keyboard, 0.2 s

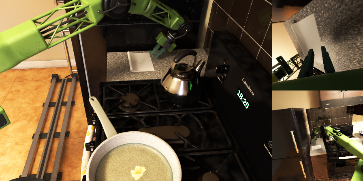R 99 713 1175, -62 78 -7, 77 63 9, 23. Base. Camera 745, 0 64 77, 100 0 0

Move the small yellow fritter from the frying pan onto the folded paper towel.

> a3 r16 w1 e6 l6 z6
